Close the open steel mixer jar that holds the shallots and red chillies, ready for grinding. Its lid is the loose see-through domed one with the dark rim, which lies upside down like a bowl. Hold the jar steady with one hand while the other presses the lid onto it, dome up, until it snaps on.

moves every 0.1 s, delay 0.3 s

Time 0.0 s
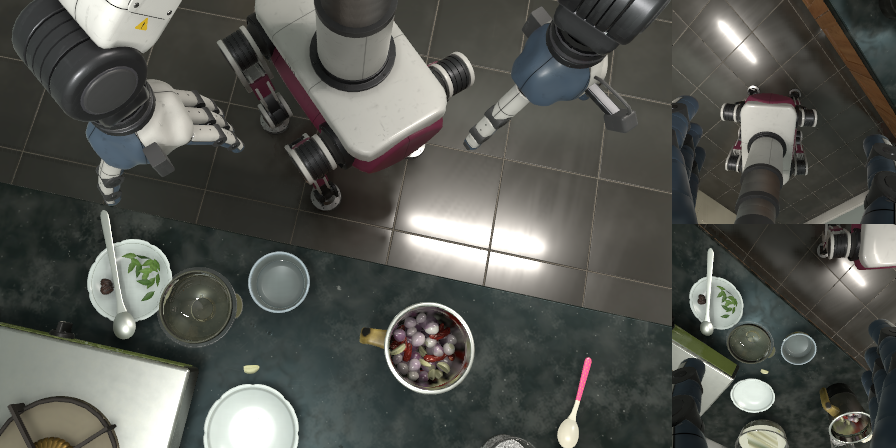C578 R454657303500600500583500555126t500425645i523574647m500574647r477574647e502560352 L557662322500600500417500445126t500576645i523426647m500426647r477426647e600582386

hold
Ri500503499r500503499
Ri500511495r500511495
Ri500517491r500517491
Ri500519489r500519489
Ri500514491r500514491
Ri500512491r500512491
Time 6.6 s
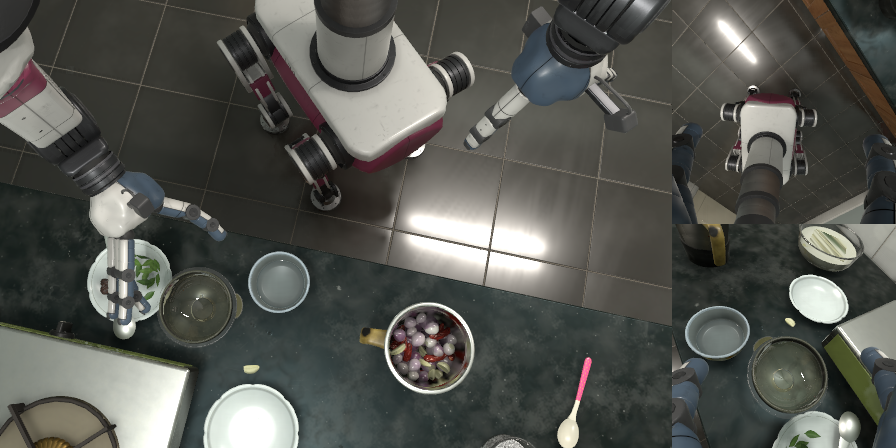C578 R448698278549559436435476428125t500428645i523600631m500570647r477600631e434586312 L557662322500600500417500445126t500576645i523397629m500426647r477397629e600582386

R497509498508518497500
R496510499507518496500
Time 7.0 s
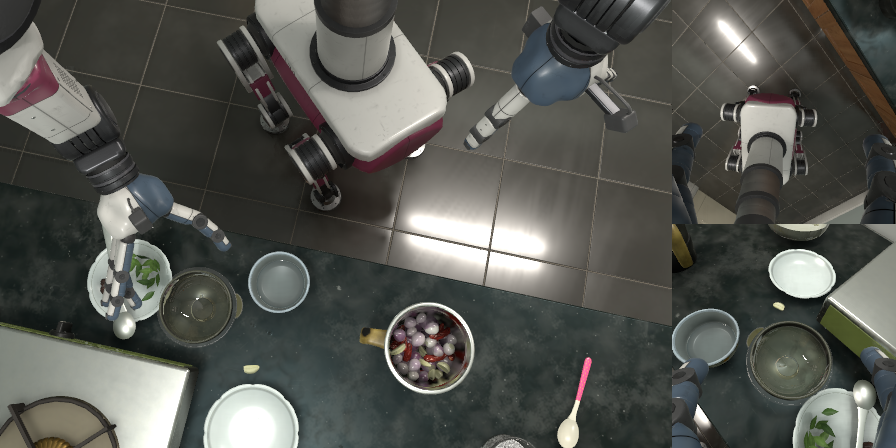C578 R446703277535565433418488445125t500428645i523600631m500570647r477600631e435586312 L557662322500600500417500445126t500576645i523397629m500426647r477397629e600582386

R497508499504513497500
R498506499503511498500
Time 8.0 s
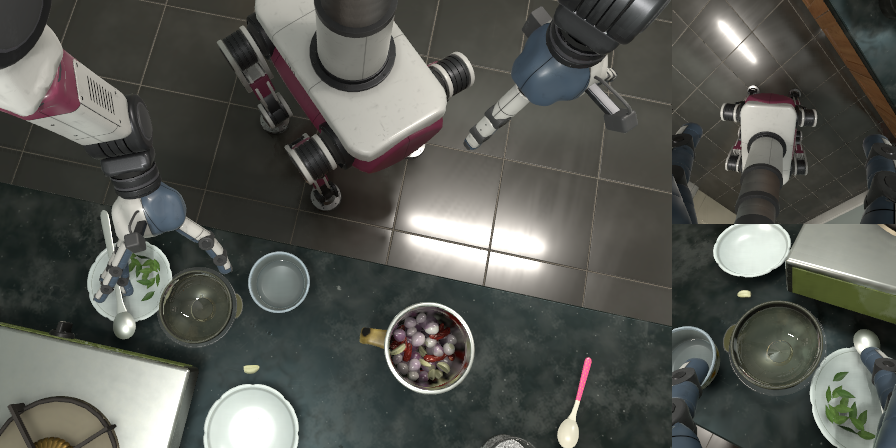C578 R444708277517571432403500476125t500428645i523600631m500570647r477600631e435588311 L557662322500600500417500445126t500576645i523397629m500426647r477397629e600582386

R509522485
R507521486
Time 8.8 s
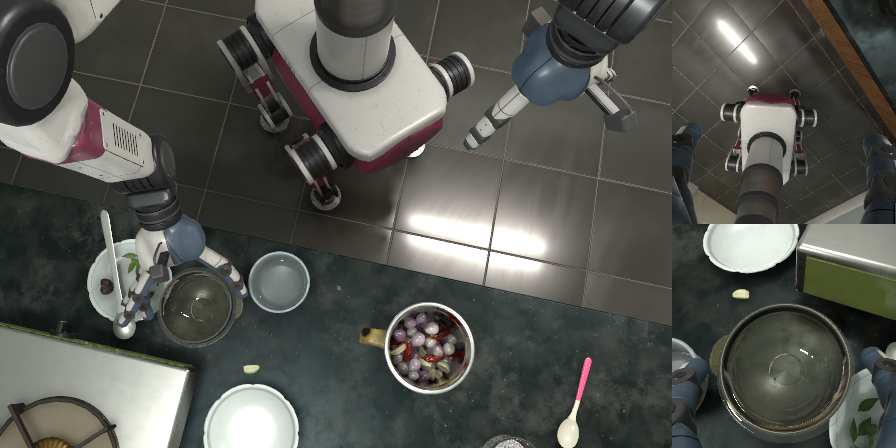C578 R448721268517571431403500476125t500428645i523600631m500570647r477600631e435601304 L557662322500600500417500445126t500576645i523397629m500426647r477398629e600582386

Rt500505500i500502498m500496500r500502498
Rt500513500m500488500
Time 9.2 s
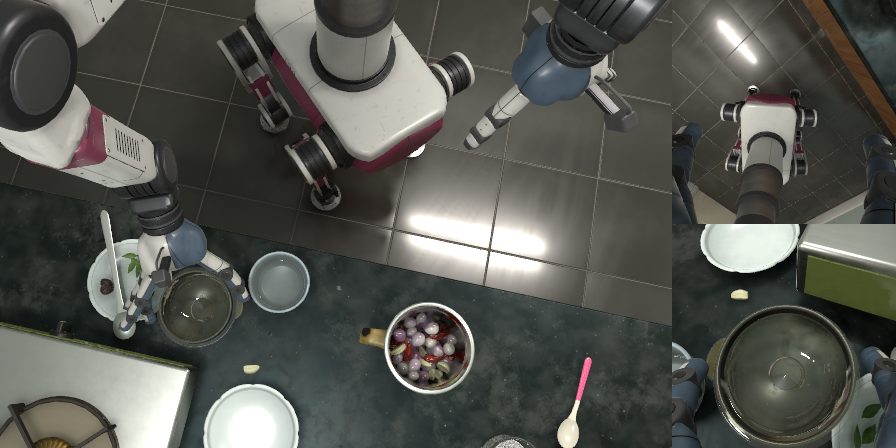C578 R448722267517571431403500476124t500428645i523600631m500569647r477600631e435601304 L557662322500600500417500445126t500576645i523397629m500426647r477397629e600582386

Rt500507500m500503500
Rt500501502i500502498m500490502r500502498
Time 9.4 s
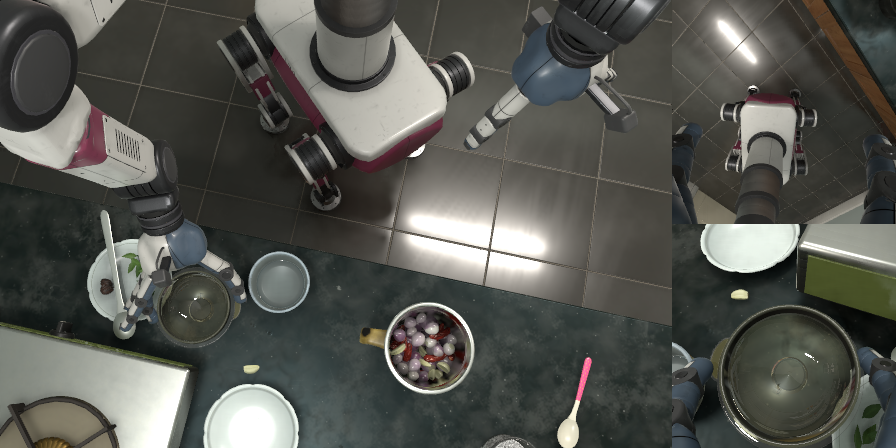C578 R448722267517571431403500476109t500436645i523600632m500563646r477600632e435601304 L557662322500600500417500445126t500576645i523397629m500426647r477397629e600582386

Rt500507503i500499501m500478502r500499501
Rt500512503i500496503m500467501r500496503
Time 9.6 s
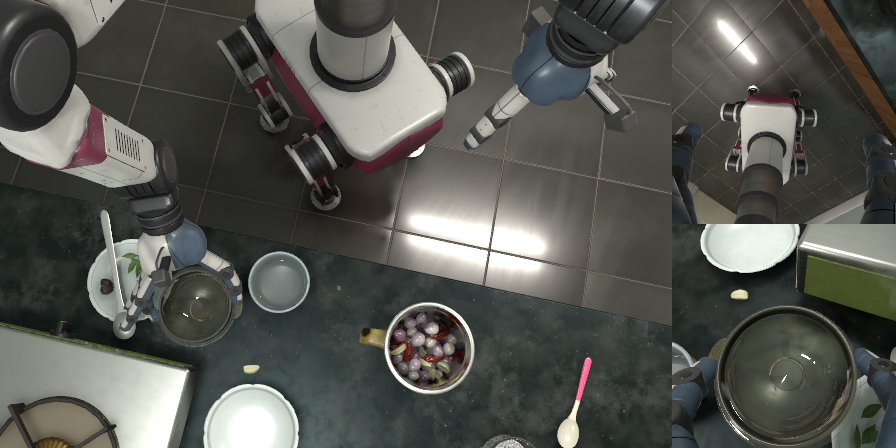C578 R448722267517571431403500476107t500438644i523600632m500562646r477600632e435601304 L557662322500600500417500445126t500576645i523397629m500426647r477397629e600582386

Rt500515503i500494505m500472501r500494505
Rt500519502i500493505m500472500r500493505
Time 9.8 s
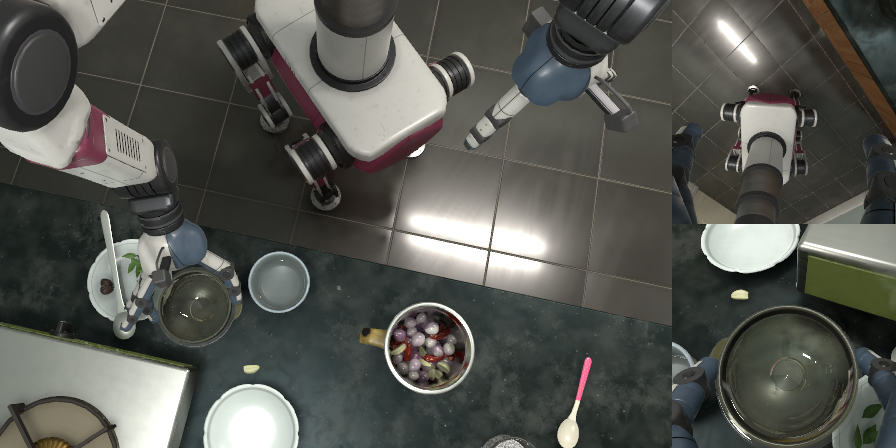C578 R448722267517571431403500476106t500437645i523599633m500560647r477599633e435601304 L557662322500600500417500445126t500576645i523397629m500426647r477397629e600582386

Ri500493505r500493505
hold
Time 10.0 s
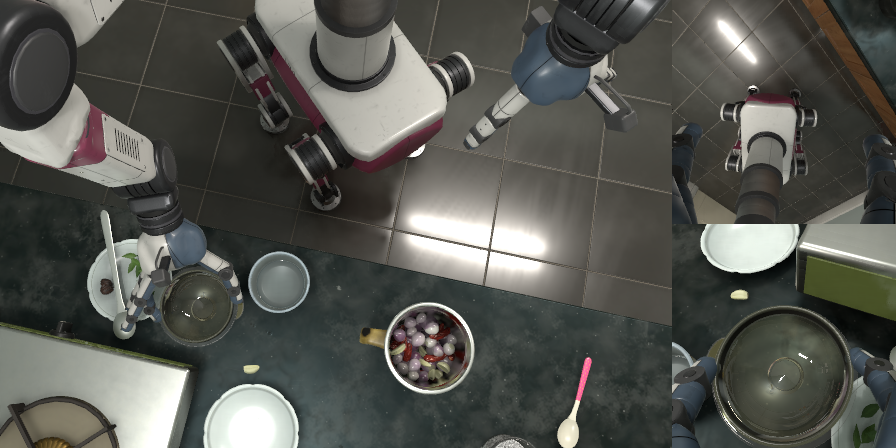C578 R448722267517571431403500476104t500437646i523596635m500558647r477596635e435601304 L557662322500600500417500445126t500576645i523397629m500426647r477397629e600582386

Ri500495503r500495503
R500499500 L500500499t500496500m500504500
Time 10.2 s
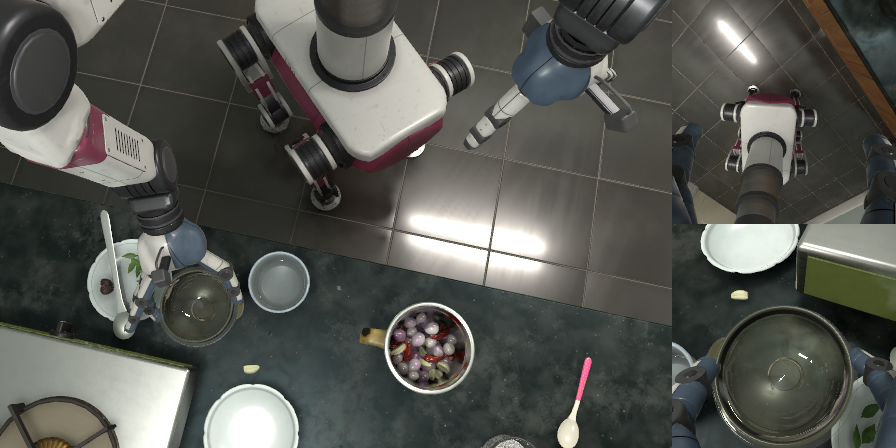C578 R448722267517571431403500476104t500437646i523592638m500558647r477592638e435601304 L557662323500600500417500445126t500576645i523397629m500426647r477397629e600582386

R500491500i500496502m500471500r500496502 L503500494497498501500t500488500m500512500
R501481499t500518501i500496502r500496502e507481506 L505500489494496502500m500512500
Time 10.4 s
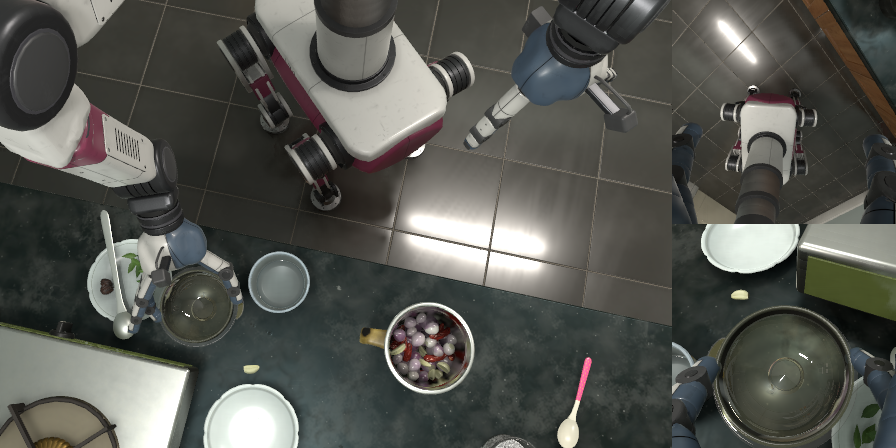C578 R448722267517571431403500476103t500437646i523589640m500558647r477589640e435601304 L557662322500600500417500445126t500576645i523397629m500426647r477397629e600582386

R504469500i500496502r500496502e511468511 L509500484492494503500t500490500m500511500
R509460500i500495502r500495502e515461516 L511500480490493503500t500492499m500511499
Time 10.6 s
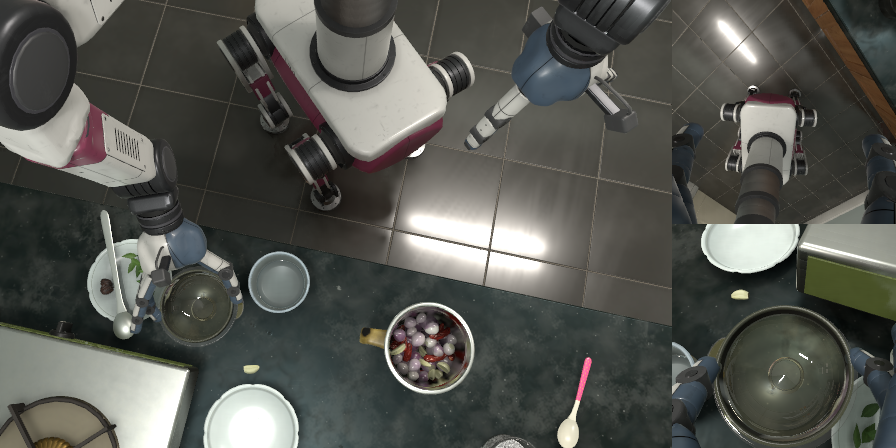C578 R448720267517571432403500476103t500437646i523586641m500558647r477586641e435599305 L558662321500600498417499444123t500571646i523398629m500431647r477398629e600582386

R523460499e525461515 L512501477488492504500t500493500m500511500
R537464499i500496502r500496502e536465513 L513501476487491505500t500494500m500511500
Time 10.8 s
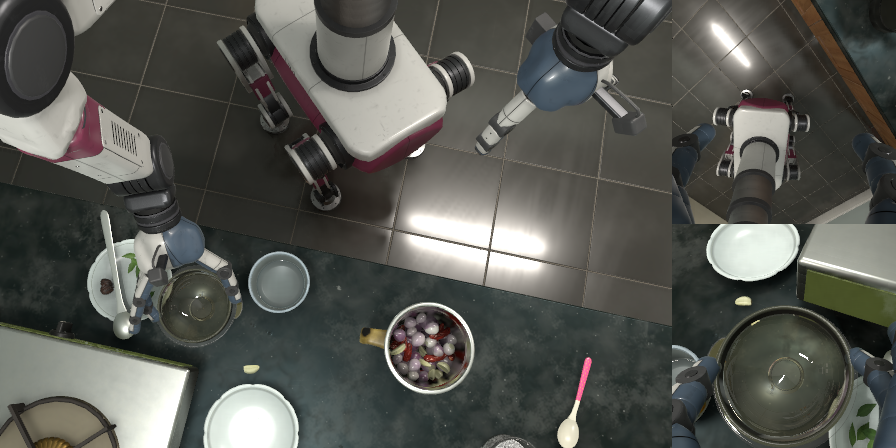C578 R449714268517571432403500476103t500437646i523584642m500558647r477584642e437593307 L559662318498600493420494441108t500564645i523398629m500439647r477398629e601582387

R547468499e543469513 L514501476487491506500t500494499m500512500
R550471500e545473515 L514502477487491506500t500493499m500512500
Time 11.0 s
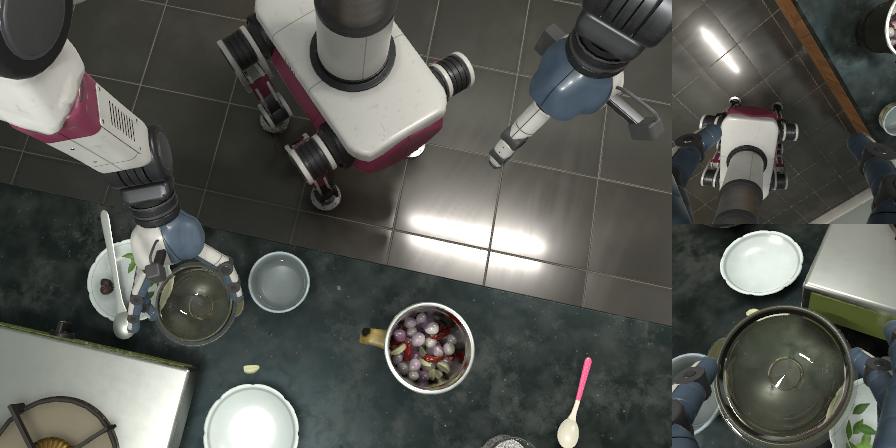C578 R453705267517571431403500476104t500437645i523581644m500558647r477581644e442585310 L562662313496599484423487437097t500560645i523398629m500445646r477398629e603582388

R550472500500500499500e544475517 L513501478487492507500t500492500m500512500
R550473500500500497500e538477519 L513501479488492507500t500491500m500511500
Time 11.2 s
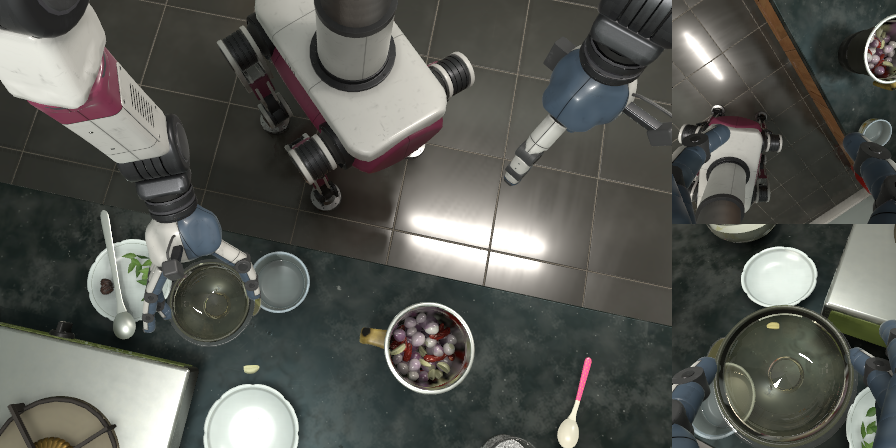C578 R463698267517571431403500476104t500437645i523580644m500558647r477580644e451578313 L565662308493597475428478434088t500557645i523398629m500452647r477398629e605583389

R548478499501499492500i500499500m500472500r500498500e516484516 L514502480488491507500t500491500m500505500
R545485499501497487500 L514503481487491507500t500491500m500504500
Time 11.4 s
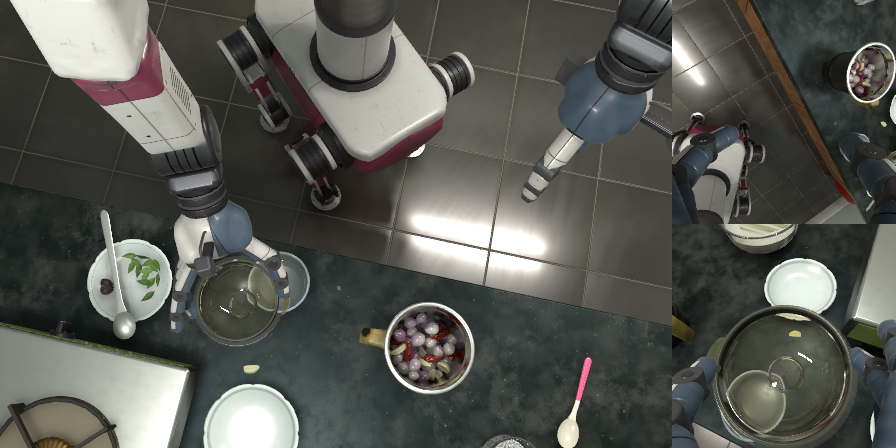C578 R473693268517571431403500476104t500437645i523579645m500558647r477579645e460572317 L567662303491594466434469432077t500553645i523398629m500459647r477398629e608584390

R539490499501497482500 L514502481487492507500t500491500
R535494499502497480500 L515502482488492508500t500491500
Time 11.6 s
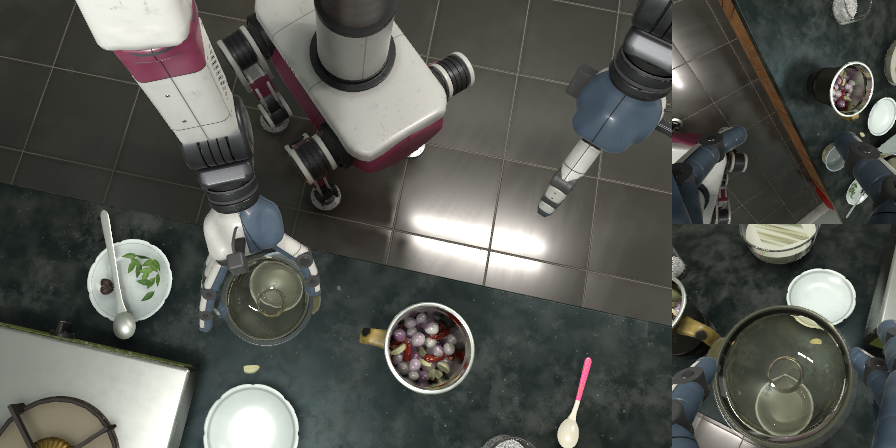C578 R484688268520570432403505476104t500437645i523579645m500558647r477578645e466569321 L571663298488590458440460431067t500549645i523398629m500464647r477398629e610585391

R534495499502497480500 L516503484488493509500t500498500m500505500
R534495499501497480500 L518504486488493509500t500490499i500502502m500519496r500502502
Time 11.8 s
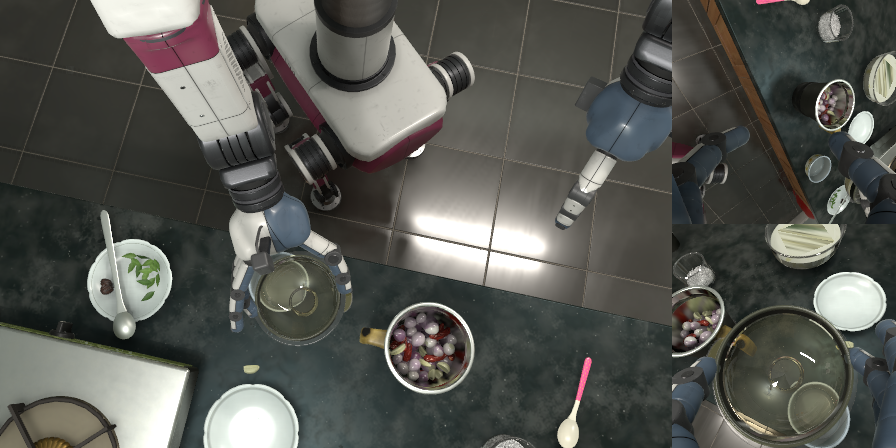C578 R493685268530568433405517474104t500437645i523578645m500558647r477577645e461569321 L574663294487585449446450432061t500544645i523398629m500465647r477398629e612585392

R534496500501497479500 L518504487488493509500t500499500i500500499m500501500r500500499
R533496499502497479500e469530484 L516505488488493509500t500489499i500501501m500510498r500501501e488488499
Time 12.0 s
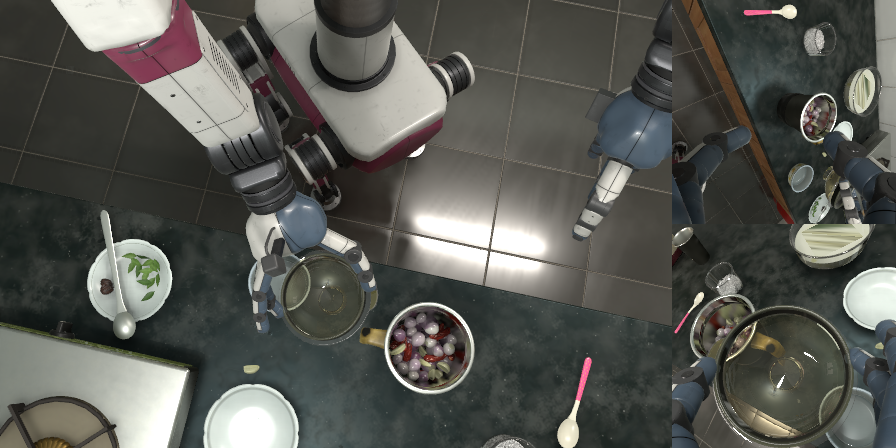C578 R500684268541564435409530473104t500437645i523578645m500558647r477577645e453572318 L577663291484579441454441434056t500540645i523398629m500466647r477398629e614587393

R533496499502497480500 L515507491489494509500t500499500i500498498m500490502r500498498e461473490
R534495499501497480500 L518505494490494510500e441469483
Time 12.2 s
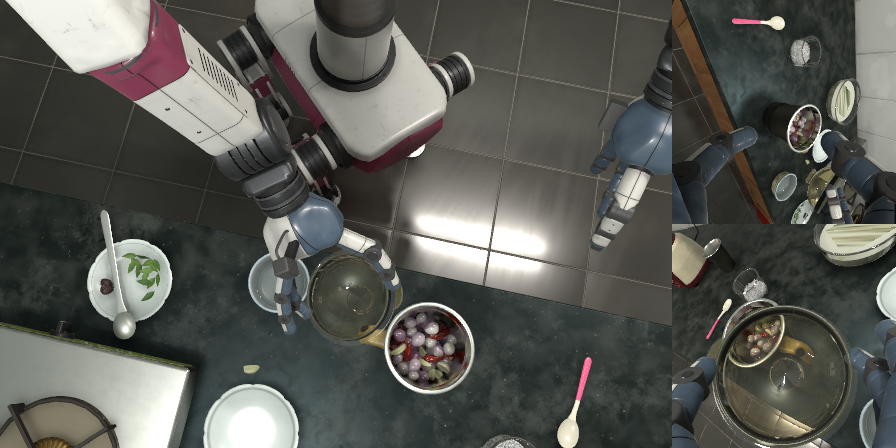C578 R508683268551558437414544472104t500437645i523578645m500558647r477577645e446577315 L581664288483572433461433437043t500537645i523399630m500476645r477399630e615587394

R533496499501497479500 L523501494488494510500m500491501e454484484
R533496499502497479500 L523502496488495510500
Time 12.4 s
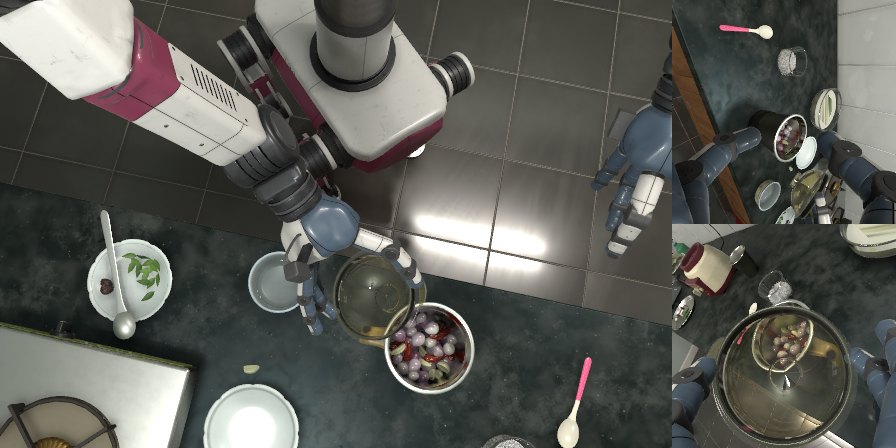C578 R516682268560552439422556471104t500437645i523578645m500558647r477577645e442583312 L584666286481566427469426441041t500534645i523400631m500475646r477400631e608582392

R534496499502497480500 L524505499488495510500
R534496499501497480500 L524507503488496510500
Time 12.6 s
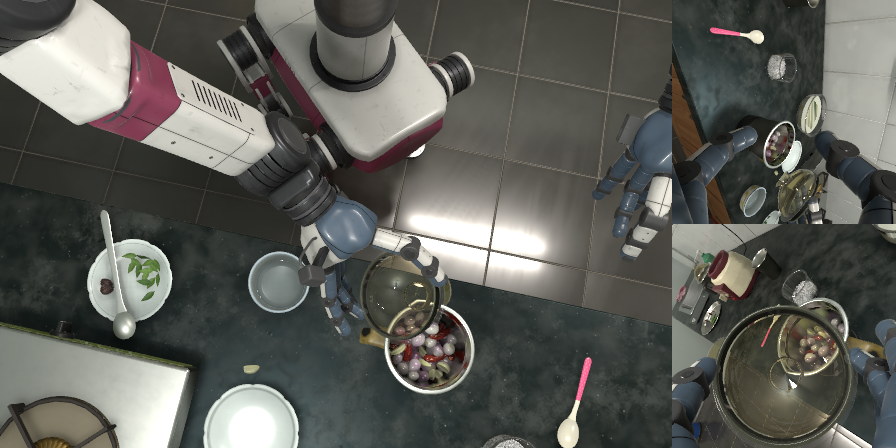C578 R523681268568543440432567471104t500437645i523578645m500558647r477577645e439590308 L588666284479558421477419446049t500535645i523399631m500468647r477399631e598578388

R533496499501497479500 L523507508488497510500
R533496499501498479500 L523508512488498511500
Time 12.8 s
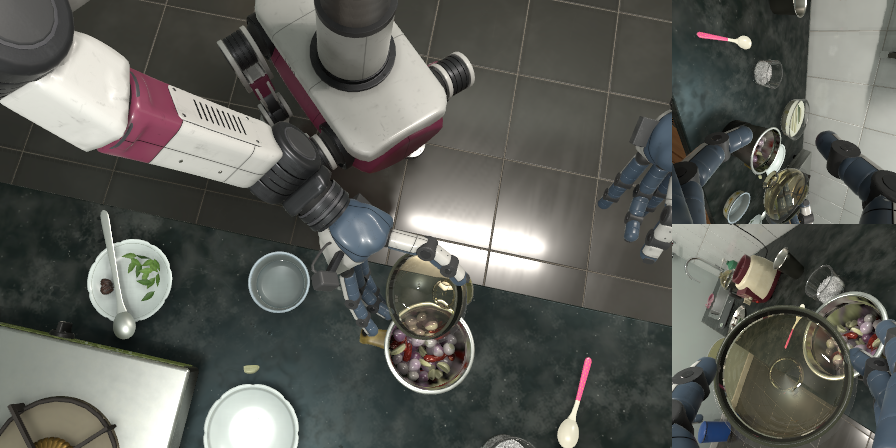C578 R531680268574534443442576471104t500437645i523578645m500558647r477577645e437598305 L593667284478549416485413453051t500535645i523399631m500466647r477399631e599580387

R534496499501498480500 L521511519488500511500
R535497500502497480500e525529487 L513512522489502511500e522514507
